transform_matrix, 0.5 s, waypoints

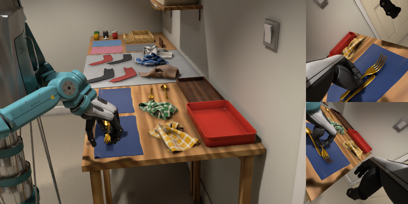R 360 -247 102, 0 0 -100, 98 21 0, 46, tips 15 16 124, 21 77 125, 4 77 125. L 384 -44 37, 0 0 -100, -99 10 0, 2, tips 15 -38 124, 21 -54 125, 4 -55 125. Base. Camera 347 -1220 603, 17 92 -37, 98 -19 -3
right matrix: -0.213 0.977 0.001 0.360 0.977 0.213 0.001 -0.247 0.000 0.001 -1.000 0.102; gripper: 0.046; thumb: 0.015 0.016 0.124; index: 0.021 0.077 0.125; middle: 0.004 0.077 0.125
left matrix: -0.103 -0.995 0.000 0.384 -0.995 0.103 0.004 -0.044 -0.004 0.001 -1.000 0.037; gripper: 0.002; thumb: 0.015 -0.038 0.124; index: 0.021 -0.054 0.125; middle: 0.004 -0.055 0.125
base: 0.000 0.000 0.000

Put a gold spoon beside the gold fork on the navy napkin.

right matrix: -0.213 0.977 0.001 0.360 0.977 0.213 0.001 -0.247 0.001 0.001 -1.000 0.102; middle: 0.004 0.078 0.125
left matrix: -0.102 -0.995 -0.001 0.384 -0.995 0.102 -0.003 -0.044 0.003 0.001 -1.000 0.033; gripper: 0.000; thumb: 0.017 -0.056 0.117; index: 0.020 -0.042 0.120; middle: 0.004 -0.049 0.122
